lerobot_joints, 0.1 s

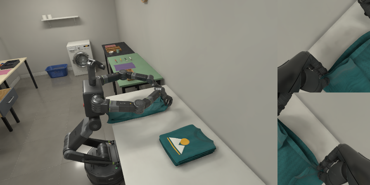R joints 86 17 -76 54 61 -62 26, 706 -109 853, -5 -1 -100, 98 21 -6, 0, tips 14 33 124, 24 45 124, 5 47 126, -13 47 122, -28 49 109. L joints 96 15 -99 51 78 -52 30, 711 98 855, -5 1 -100, -98 21 5, 0, tips 15 -36 124, 21 -50 126, 4 -48 125, -13 -47 122, -28 -49 110. Torso joints 223. Base. Camera 78 -1378 1817, 23 84 -50, 95 -30 -7
{"right_j1.pos": 85.9, "right_j2.pos": 17.2, "right_j3.pos": -75.9, "right_j4.pos": 53.9, "right_j5.pos": 61.1, "right_j6.pos": -61.9, "right_j7.pos": 26.3, "right_grip.pos": 0, "right_thumb_x.pos": 14.2, "right_thumb_y.pos": 33.3, "right_thumb_z.pos": 123.7, "right_index_x.pos": 23.7, "right_index_y.pos": 44.5, "right_index_z.pos": 123.7, "right_middle_x.pos": 5.1, "right_middle_y.pos": 47.1, "right_middle_z.pos": 125.7, "right_ring_x.pos": -12.7, "right_ring_y.pos": 47.0, "right_ring_z.pos": 121.7, "right_little_x.pos": -27.6, "right_little_y.pos": 48.6, "right_little_z.pos": 109.2, "left_j1.pos": 95.8, "left_j2.pos": 15.4, "left_j3.pos": -98.5, "left_j4.pos": 51.4, "left_j5.pos": 78.3, "left_j6.pos": -52.4, "left_j7.pos": 30.4, "left_grip.pos": 0, "left_thumb_x.pos": 14.7, "left_thumb_y.pos": -36.2, "left_thumb_z.pos": 123.7, "left_index_x.pos": 21.2, "left_index_y.pos": -50.0, "left_index_z.pos": 125.5, "left_middle_x.pos": 3.7, "left_middle_y.pos": -48.2, "left_middle_z.pos": 125.1, "left_ring_x.pos": -12.9, "left_ring_y.pos": -46.8, "left_ring_z.pos": 121.9, "left_little_x.pos": -28.0, "left_little_y.pos": -49.2, "left_little_z.pos": 109.6, "t1.pos": 222.7, "forward.pos": 0.0, "left.pos": 0.0, "turn_left.pos": 0.0}

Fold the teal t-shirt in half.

{"right_j1.pos": 85.9, "right_j2.pos": 17.2, "right_j3.pos": -75.9, "right_j4.pos": 53.9, "right_j5.pos": 61.1, "right_j6.pos": -62.0, "right_j7.pos": 26.2, "right_grip.pos": 0, "right_thumb_x.pos": 16.8, "right_thumb_y.pos": 51.5, "right_thumb_z.pos": 117.7, "right_index_x.pos": 19.6, "right_index_y.pos": 36.8, "right_index_z.pos": 120.0, "right_middle_x.pos": 5.0, "right_middle_y.pos": 41.0, "right_middle_z.pos": 122.3, "right_ring_x.pos": -12.7, "right_ring_y.pos": 46.9, "right_ring_z.pos": 121.7, "right_little_x.pos": -27.0, "right_little_y.pos": 48.8, "right_little_z.pos": 109.1, "left_j1.pos": 95.8, "left_j2.pos": 15.6, "left_j3.pos": -98.5, "left_j4.pos": 51.7, "left_j5.pos": 78.3, "left_j6.pos": -52.4, "left_j7.pos": 30.6, "left_grip.pos": 0, "left_thumb_x.pos": 17.0, "left_thumb_y.pos": -55.4, "left_thumb_z.pos": 116.2, "left_index_x.pos": 20.1, "left_index_y.pos": -38.1, "left_index_z.pos": 120.3, "left_middle_x.pos": 4.7, "left_middle_y.pos": -42.9, "left_middle_z.pos": 122.2, "left_ring_x.pos": -12.9, "left_ring_y.pos": -46.6, "left_ring_z.pos": 121.8, "left_little_x.pos": -27.8, "left_little_y.pos": -50.0, "left_little_z.pos": 109.5, "t1.pos": 222.7, "forward.pos": -0.2, "left.pos": 0.0, "turn_left.pos": 0.0}
